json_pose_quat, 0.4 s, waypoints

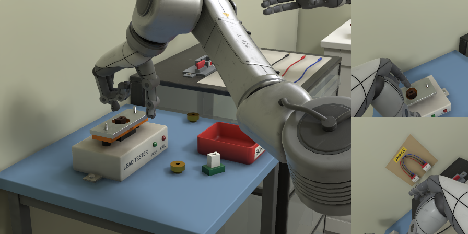R 611 -288 230, 34 93 -11, 92 -35 -14, 104, tips 9 -10 133, 25 112 135, 7 113 135, -11 113 131. L 777 160 105, -3 -26 -97, -100 7 1, 36, tips 13 -15 134, 17 -87 135, 6 -47 79, -11 -44 71. Camera 343 1008 443, 36 -86 -35, -92 -38 -1
{"right": {"position": [0.611, -0.288, 0.230], "rotation": [0.421, -0.639, -0.382, -0.518], "gripper": 0.104, "thumb": [0.009, -0.010, 0.133], "index": [0.025, 0.112, 0.135], "middle": [0.007, 0.113, 0.135], "ring": [-0.011, 0.113, 0.131]}, "left": {"position": [0.777, 0.160, 0.105], "rotation": [0.101, 0.677, -0.725, 0.084], "gripper": 0.036, "thumb": [0.013, -0.015, 0.134], "index": [0.017, -0.087, 0.135], "middle": [0.006, -0.047, 0.079], "ring": [-0.011, -0.044, 0.071]}}

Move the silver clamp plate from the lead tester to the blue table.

{"right": {"rotation": [0.422, -0.639, -0.382, -0.518]}, "left": {"position": [0.803, 0.158, 0.085], "rotation": [0.138, 0.679, -0.710, 0.126], "thumb": [0.013, -0.014, 0.134], "middle": [0.006, -0.047, 0.080]}}
